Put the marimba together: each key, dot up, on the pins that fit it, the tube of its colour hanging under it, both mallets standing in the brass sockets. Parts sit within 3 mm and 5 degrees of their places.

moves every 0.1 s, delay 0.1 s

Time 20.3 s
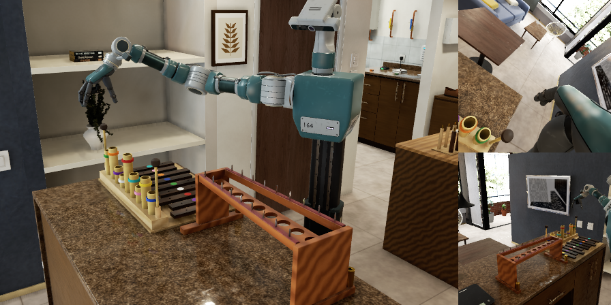C519 R381587658500600500417500444096t515488623i523606624m506606625r490540566l478539560e473572692

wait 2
Re496503493
R503498500
R504497499
hold
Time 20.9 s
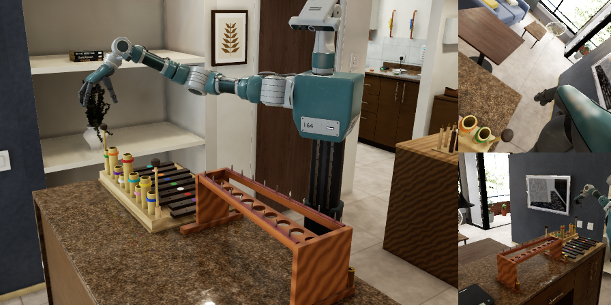C519 R381587658500600500417500444096t515488623i523606624m506606625r490540566l478539560e473572692

hold
hold
R502508500t500504501i500493501m500496500
R503517500t500510501i500487501m500490500
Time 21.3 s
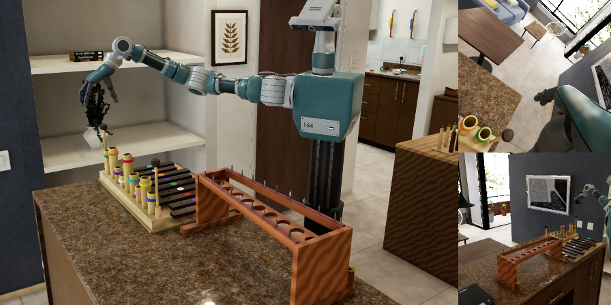C519 R382587658500600500417500444096t515488623i523606624m506606625r490540566l478539560e473572692

R504526501501500500500t500511501i501486501m500488500
R504529500t500513500i501488500m500488500
R504525500t500512500i500489500m500488500
R503518500500499501500t500513500i500489500m500488500
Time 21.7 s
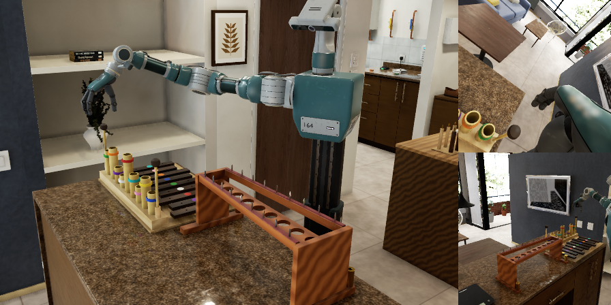C519 R382596658500600501417501444077t515500624i524590626m506594625r490540566l478539560e476573696

R502509500t500513500i500489500m500488500
Rt500511500i500495500m500488500
Rt500503500i500495500m501495500
Rt500502500m501496500
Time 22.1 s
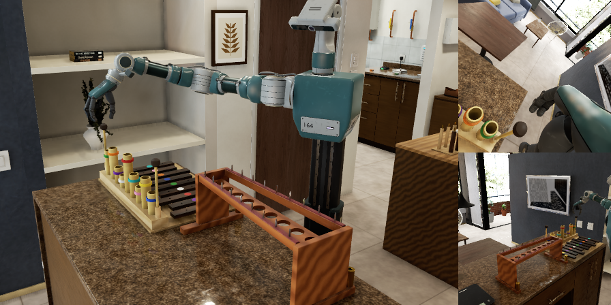C519 R382602658500600501418500443047t515516624i524577626m506579625r490540566l478539560e478573698

Rt500499500i500499500m500499500
R503500499t500507499i500497499m500496499r500501499l500501499
R504507499t499500500i500499500m500499500r500501500
R505514499t500504500i500497500m500497500r500500499
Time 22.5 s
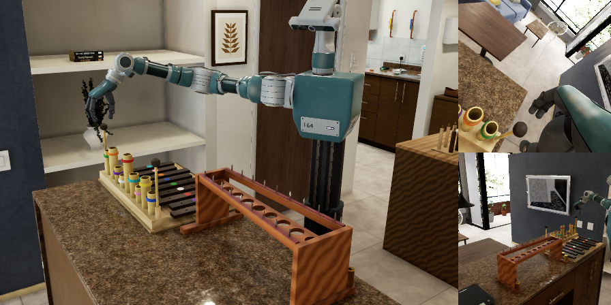C519 R383602658500600501418500443042t515518624i524575625m506575625r490540566l478539560e478573698

R505518499500501499500t500499500i500501500m500501500r500500501l501500500
R504518499i500501500m500501500
R503517498
R502516500
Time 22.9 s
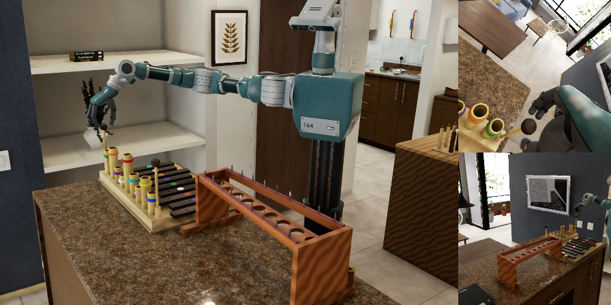C519 R384608658501600501417501444039t515519624i524574625m506574625r490540566l479540559e479574700

R502515500
R502513500
R502508500
hold
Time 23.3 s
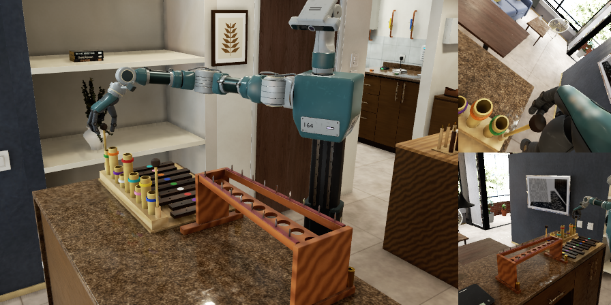C519 R384615658501600501417501444040t515519624i524574625m506574625r490540566l479540559e480574701

hold
Rt500502500i500497500m500497500
Rt500504500i500495500m500495500
Rt500504500i500495500
Rt500504500i500495500m500495500
